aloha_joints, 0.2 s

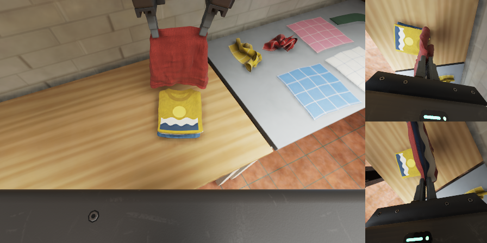R joints 120 10 -116 77 -61 39 -107, 597 -60 336, 0 25 -97, 100 1 0, 5. L joints 121 5 -118 74 -69 38 70, 596 80 331, 0 -9 -100, 100 1 0, 5. Torso joints 760. Base. Head 0 60. Camera 117 0 638, 50 0 -87, 0 -100 0
[2.115, 0.092, -2.057, 1.289, -1.213, 0.667, 1.215, 0.05, 2.099, 0.166, -2.023, 1.336, -1.060, 0.684, -1.866, 0.05, 0.760, 0.000, 0.000, 0.000, 0.000, 1.052]

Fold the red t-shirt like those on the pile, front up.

[2.138, 0.113, -2.052, 1.369, -1.184, 0.659, 1.279, 0.04, 2.108, 0.198, -1.992, 1.412, -1.065, 0.656, -1.824, 0.04, 0.759, 0.000, 0.000, 0.000, -0.003, 1.051]
